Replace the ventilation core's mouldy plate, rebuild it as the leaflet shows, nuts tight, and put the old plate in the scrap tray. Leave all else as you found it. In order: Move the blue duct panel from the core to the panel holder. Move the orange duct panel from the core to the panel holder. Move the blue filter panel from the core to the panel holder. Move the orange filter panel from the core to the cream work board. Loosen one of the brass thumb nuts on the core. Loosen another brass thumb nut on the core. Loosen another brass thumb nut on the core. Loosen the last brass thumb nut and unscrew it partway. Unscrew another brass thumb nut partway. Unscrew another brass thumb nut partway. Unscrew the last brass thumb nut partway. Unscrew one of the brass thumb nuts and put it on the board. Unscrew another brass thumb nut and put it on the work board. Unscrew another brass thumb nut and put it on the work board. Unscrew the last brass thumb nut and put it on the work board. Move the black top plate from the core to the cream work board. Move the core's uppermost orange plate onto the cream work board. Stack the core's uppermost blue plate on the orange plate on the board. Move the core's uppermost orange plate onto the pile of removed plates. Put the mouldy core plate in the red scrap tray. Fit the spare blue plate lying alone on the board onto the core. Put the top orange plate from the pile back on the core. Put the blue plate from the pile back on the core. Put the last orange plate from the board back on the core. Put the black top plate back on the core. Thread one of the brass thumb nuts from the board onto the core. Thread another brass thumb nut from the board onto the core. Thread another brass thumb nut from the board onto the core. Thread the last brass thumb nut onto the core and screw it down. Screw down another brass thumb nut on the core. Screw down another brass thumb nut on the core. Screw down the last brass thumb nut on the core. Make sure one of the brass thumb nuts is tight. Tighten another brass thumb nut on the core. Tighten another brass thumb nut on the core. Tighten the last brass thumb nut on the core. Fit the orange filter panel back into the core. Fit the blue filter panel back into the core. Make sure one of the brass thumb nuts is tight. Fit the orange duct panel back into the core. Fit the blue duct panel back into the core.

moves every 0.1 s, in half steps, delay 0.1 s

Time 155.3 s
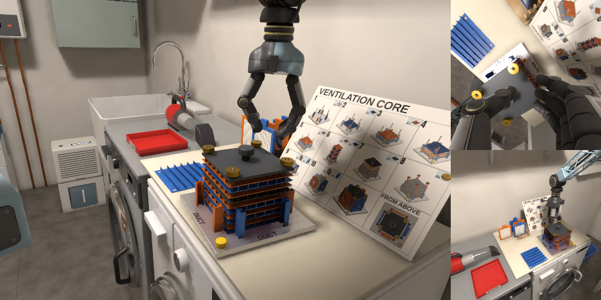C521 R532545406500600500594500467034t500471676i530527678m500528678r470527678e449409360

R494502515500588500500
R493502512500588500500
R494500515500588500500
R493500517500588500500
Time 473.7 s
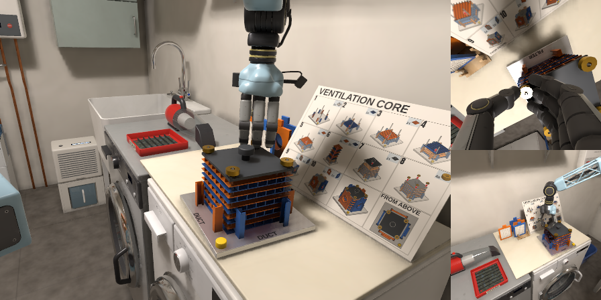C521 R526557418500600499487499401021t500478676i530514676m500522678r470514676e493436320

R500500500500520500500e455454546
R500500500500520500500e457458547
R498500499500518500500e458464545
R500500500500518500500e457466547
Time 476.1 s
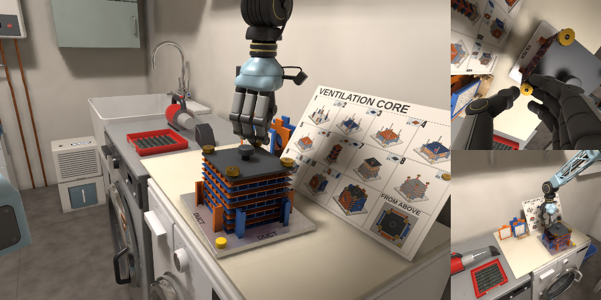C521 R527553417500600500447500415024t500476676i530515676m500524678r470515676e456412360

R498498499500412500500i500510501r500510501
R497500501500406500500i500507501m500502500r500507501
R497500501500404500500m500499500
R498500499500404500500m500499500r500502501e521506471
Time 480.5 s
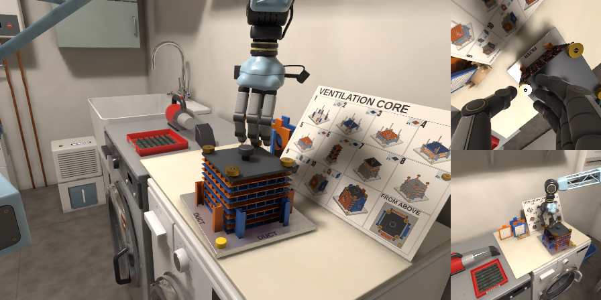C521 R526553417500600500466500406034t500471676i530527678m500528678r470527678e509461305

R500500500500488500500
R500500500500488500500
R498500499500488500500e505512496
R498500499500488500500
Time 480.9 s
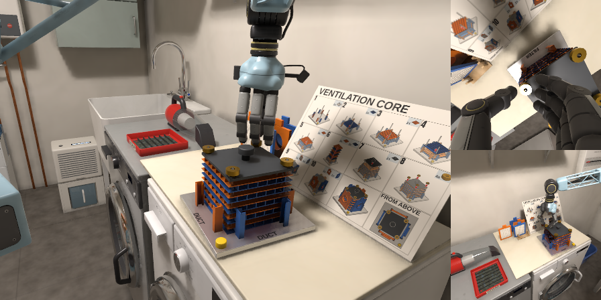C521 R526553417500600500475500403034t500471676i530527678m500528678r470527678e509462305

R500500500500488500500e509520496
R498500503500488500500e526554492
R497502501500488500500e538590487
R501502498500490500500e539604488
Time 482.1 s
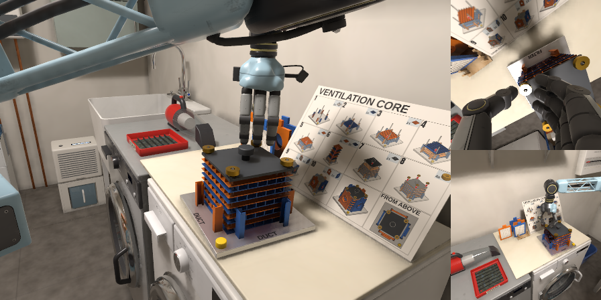C521 R526554417500600499488499401029t500473676i530525678m500525678r470525678e517482302

R499512502t500505500i500496500m500496500r500495500
R500508500t500505500i500496500m500501500r500495500
R499506502500504500500t500502500i500499500m500499500r500499500
R500504500500522500500t500504498i500499499m500496499r500499499e500500500
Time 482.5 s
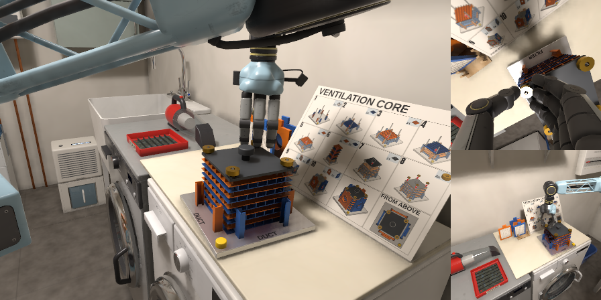C521 R527556418500600499488499401023t500477676i530519678m500524678r470519678e518483303

R500502500500542500500
R500502500501564498500t500507498i500497499m500492498r500497499e494482499
R500502500501578498500t500507498
R501502498500584500500t500507498i500497500m500491498e488468500
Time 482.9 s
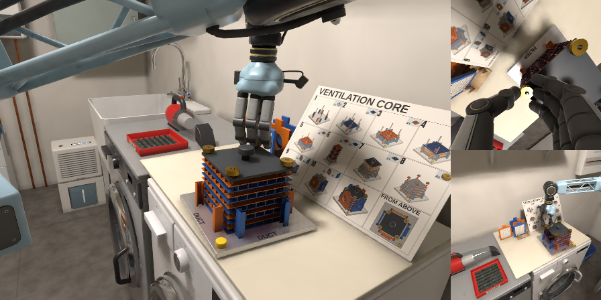C521 R527556418501600500453500412022t500478675i530518677m500524678r470518677e517481303

R501502498500586500500t500508498i500498500r500498500
R501502498500588500500i500498500m500490498e487468502
R501502498500588500500t500509497m500489497r500498499
R501502498500588500500t500510496i500498499m500488497r500498499e486466504
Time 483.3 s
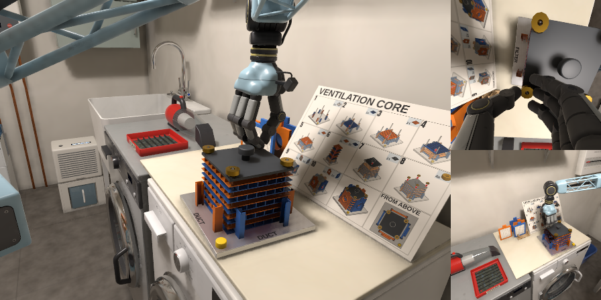C521 R527556417500600499409500457022t500479675i530515677m500524678r470516677e514473304

R498502499501588498500
R498502499501586498500e485464505
R498502499500586500500
R500502500500588500500e483464509
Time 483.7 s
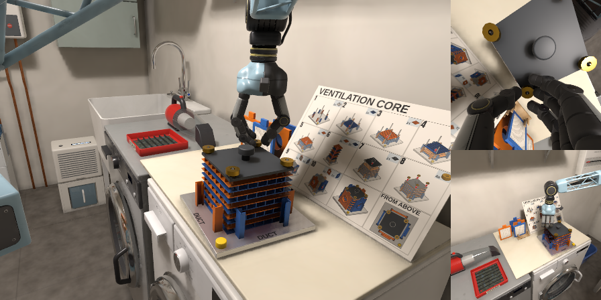C521 R527556417500600499402501521021t500480675i530514676m500524679r470514676e511465305

R500502500500588500500
R500502500500586500500t500509497i500499500m500486496r500499500e480460511
R500502500501586498500
R500502500501588498500e476458514
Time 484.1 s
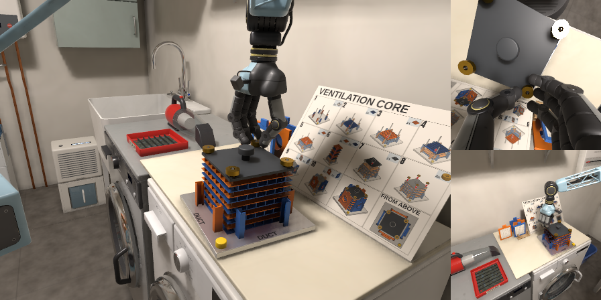C521 R527556417500600499435501576021t500480675i530513676m500525679r470514676e507457308

R500502500500590500500
R500502500500592500500e475460520
R500502500501592498500
R503502499501590498500e471458522
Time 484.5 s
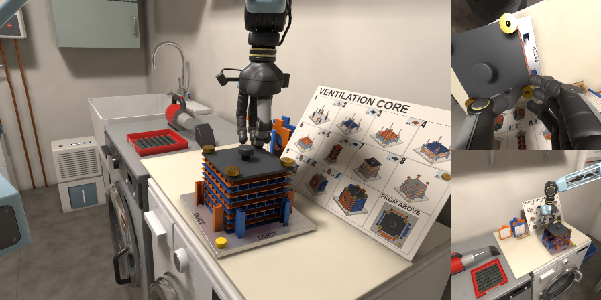C521 R526556417500600499497501600021t500480675i530513676m500525679r470513676e501447311

R502502501500590500500
R502502501500592500500e471460527
R503502499501592498500
R503502499501594498500e469462530
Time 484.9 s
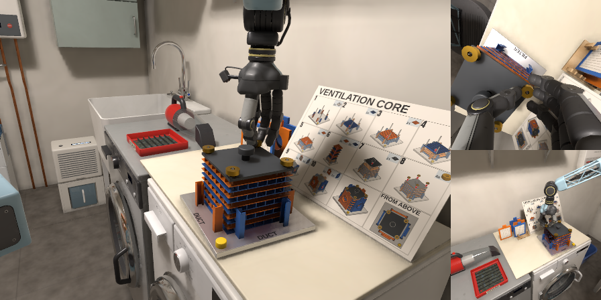C521 R526556417500600499560501580021t500480675i530513676m500524679r470513676e495438317

R503502499500596500500
R503502499500596500500e468466535
R503502499501596498500
R501502498501594498500e468470535
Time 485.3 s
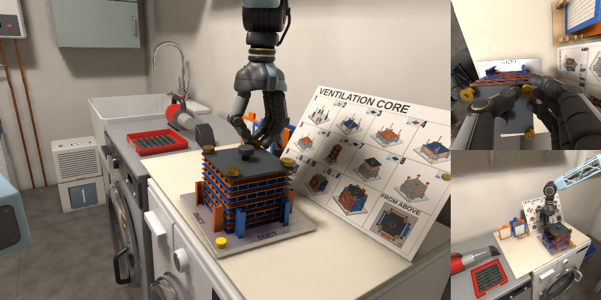C521 R526556417500600500598500521020t500480675i530513676m500524679r470513676e488430324

R503502499500594500500
R503502499500596500500e469474538
R501502498498596499500
R501504498498596499500e470478536
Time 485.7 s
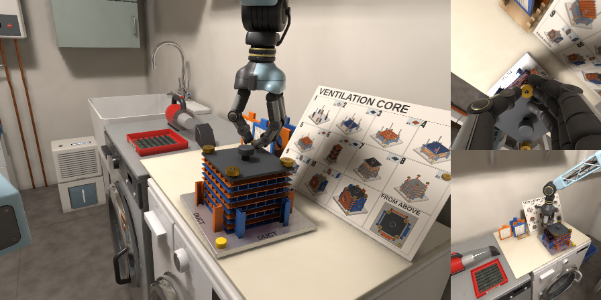C521 R526556417500600500588500453020t500480675i530513676m500524679r470513676e481424332

R503502499500596500500
R502502497500594500500e472482532
R502504497498594499500
R502504497498596499500e474486533
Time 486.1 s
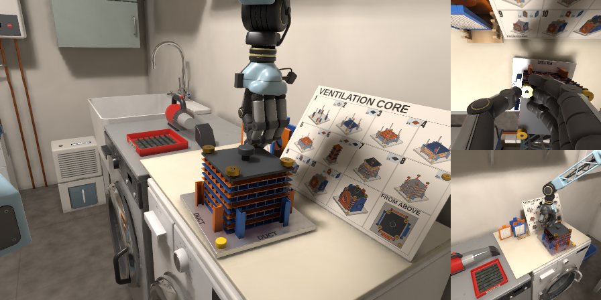C521 R526556418500600500536500407020t500480675i530513676m500523679r470513676e474420339

R502502497498596499500
R502504497500586500500
R501504498498560499500
R499502497498536499500e494496510
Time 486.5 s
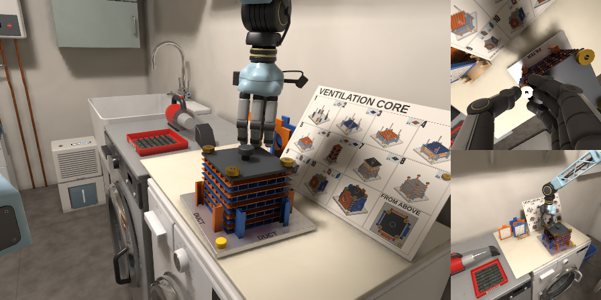C521 R526556418500600500472500404020t500480675i530513676m500523679r470513676e469417346

R499504497500526500500
R502504497500524500500
R501502498500524500500
R499504497497524501500e481494528
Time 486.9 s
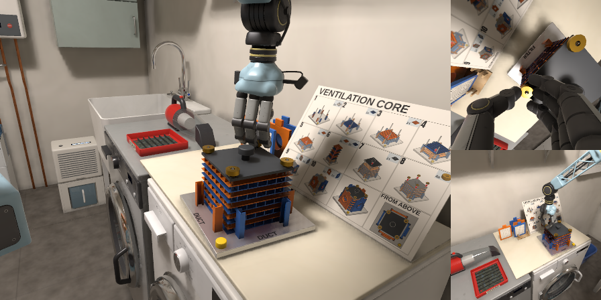C521 R527556417500600500452500412020t500480675i530513676m500523679r470513676e467416348

R499504497497524501500t500509498m500486495e468492546
R499504497500524500500e462490554
R499504497500516500500
hold
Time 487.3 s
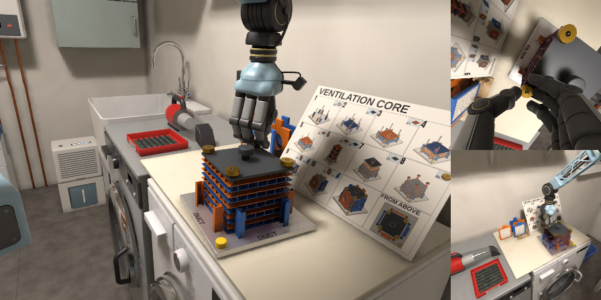C521 R527556417500600500437500422020t500480676i530513676m500523679r470513676e461414355

R501504498e495502509
hold
Rt500507497m500487495
Rt500506498m500488496
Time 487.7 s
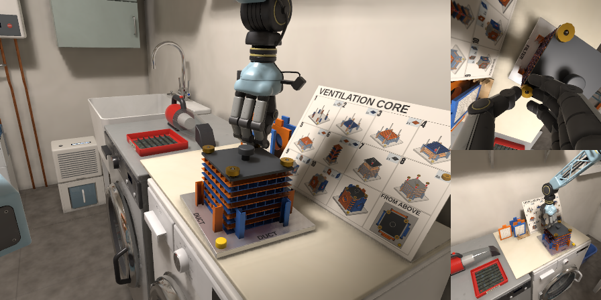C521 R527556417500600500437500423020t500480676i530513676m500523679r470513676e460414357

Rt500503499m500495498
R499502497t500500501m500500501e495498509
R499496497t500499500i500501500m500501500r500501500e490496510
R498490499e488496509
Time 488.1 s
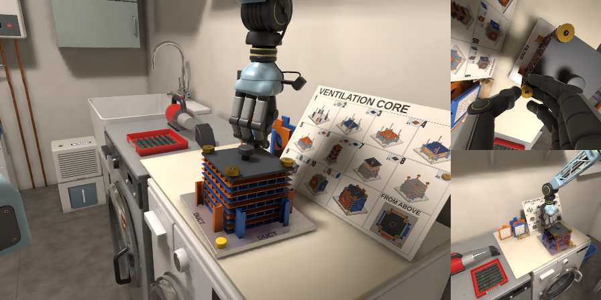C521 R527556417500600500436500423022t500479676i530513676m500524679r470513676e459414358

R500486500500484500500t500499499i500502500m500501499r500502500e485494510
R499486502500462500500t500498500i500503500m500502500r500503500e486494508
R497490501500438500500t500494500i500509501m500505500r500509501e499498495
R498496499500420500500t500493501i500511502m500506500r500511502e510502483
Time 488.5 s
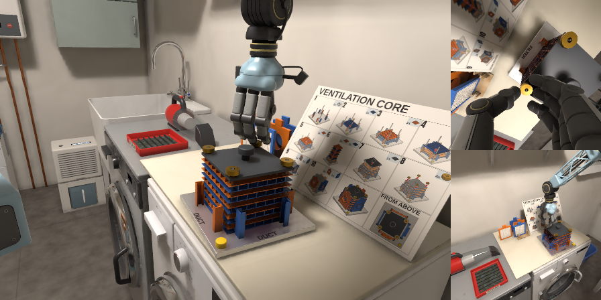C521 R527553417500600500452500412025t500477676i530515676m500525678r470516676e456412360

R498498499500410500500t500494500i500510502m500503500r500510502
R497500501500406500500r500506501
R497500501498406499500i500503501m500498500e520504473
R499500497499408502500i500502500
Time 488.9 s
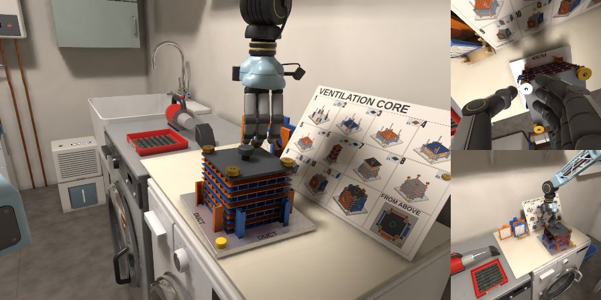C521 R526553417500600500517500402035t500471676i530526678m500529678r470526678e458413356

R499500497499408502500r500501500
R498500499500406500500
R497500501500406500500
R499500497500408500500e523508467
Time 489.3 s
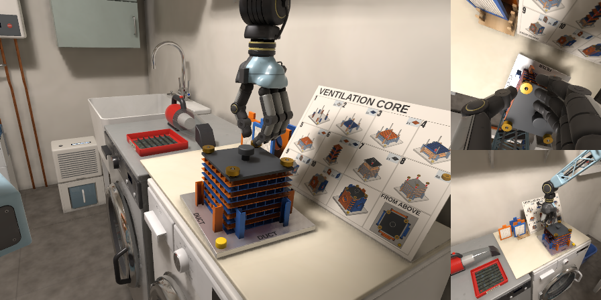C521 R526553417501600499577499436034t500471676i530527678m500528678r470527678e463414350

R499500497500408500500
R499500497499408502500
R499500497499408502500
R501502498501408503500e527514465
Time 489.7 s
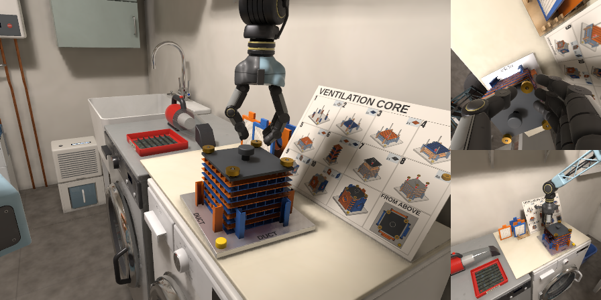C521 R526553417501600499600499500034t500471676i530527678m500528678r470528678e467415344

R502500497502406501500
R502500497500406500500e530516464
R500500500500404500500
R500502500499404502500
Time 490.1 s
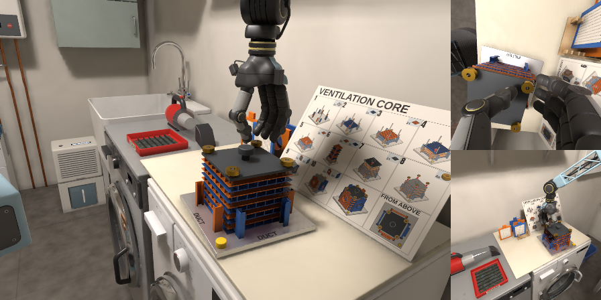C521 R526553416500600500576500565034t500471676i530527678m500528678r470528678e473418337

R501500498499404502500e533526463
R501500498500404500500
R504500498500402500500e536530461
R503500499500402500500
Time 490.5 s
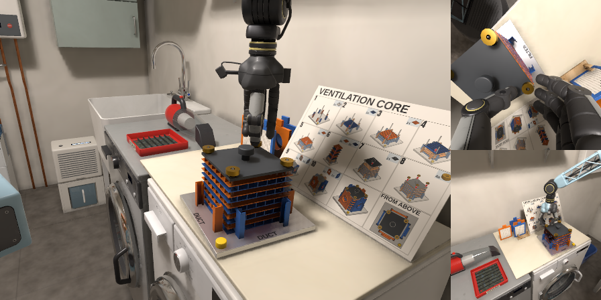C521 R526553416500600500514500599034t500471676i530527678m500528678r470528678e480423329

R502502501499404502500
R500502500500406500500e538536466
R502500501500408500500
R502500501500408500500e537540468
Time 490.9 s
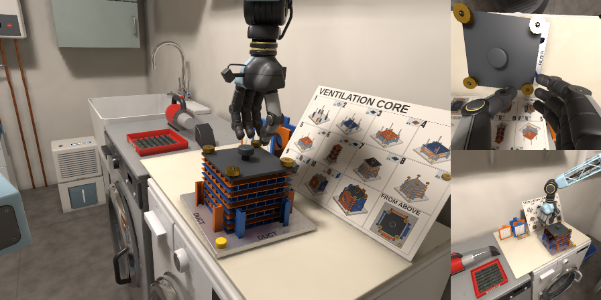C521 R526553416500600500445500584034t500471676i530527678m500528678r470528678e487430321

R501500503500408500500
R500502500500408500500e535544472
R500500500500406500500
R501500503498406499500e533546475
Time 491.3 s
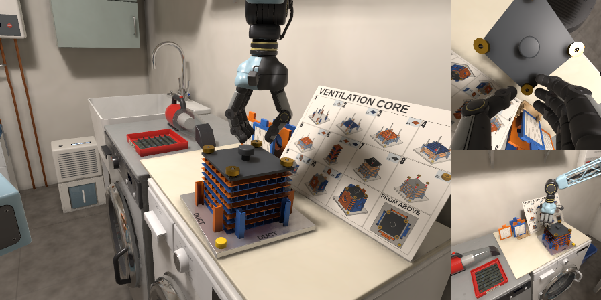C521 R527553416500600500404500530034t500471676i530527678m500528678r470528678e495439315

R501500503498408499500
R499502502499410502500
R497502501499412502500e529546482
R499500502500412500500
